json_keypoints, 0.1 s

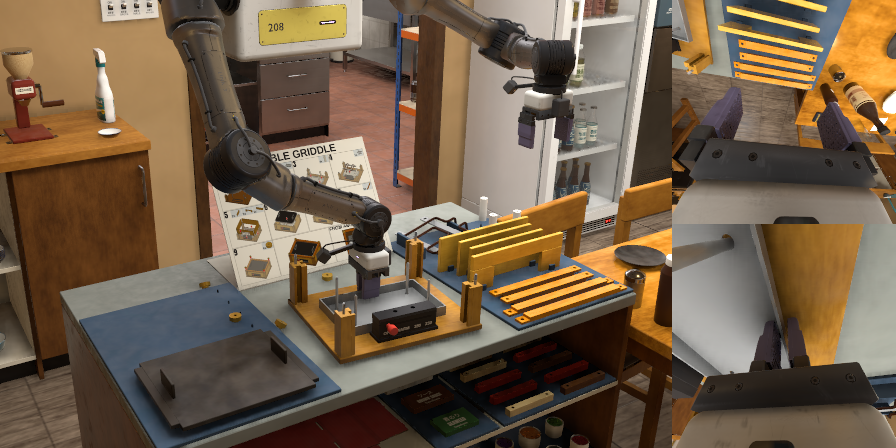R 289 42 34, 1 0 -100, -99 10 -1, 13. L 386 426 346, 0 0 -100, 0 100 0, 94. Base. Camera 1614 -820 846, -80 47 -38, 51 86 0
{"right": {"points": [288.1, 41.9, 153.9, 305.4, 39.8, 34.1, 272.9, 43.2, 33.8]}, "left": {"points": [386.3, 426.2, 466.2, 386.3, 483.2, 346.2, 386.3, 369.2, 346.2]}, "base": [0.0, 0.0, 0.000]}

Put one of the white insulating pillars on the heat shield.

{"right": {"points": [288.0, 41.9, 160.9, 305.4, 39.8, 41.1, 272.9, 43.2, 40.8]}, "left": {"points": [380.8, 429.4, 461.2, 380.8, 466.4, 341.2, 380.9, 392.4, 341.2]}}
